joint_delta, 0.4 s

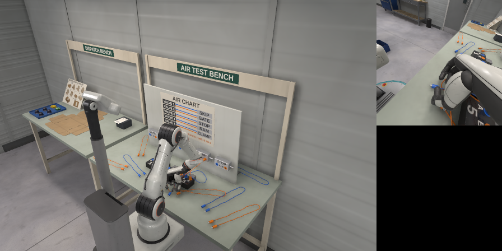R joints -11 29 116 -116 -76 91, 392 200 883, -37 -6 -93, -16 99 0, 14, tips 25 42 155, 25 92 157, 9 61 105, -14 57 93, -30 55 85. Torso joints 547. Base. Camera -537 -763 2063, 67 57 -46, 64 -77 -2

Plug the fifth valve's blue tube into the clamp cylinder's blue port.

R499536507500540450500t499500500i500500500m500500500r500500500l500500500 B500500500
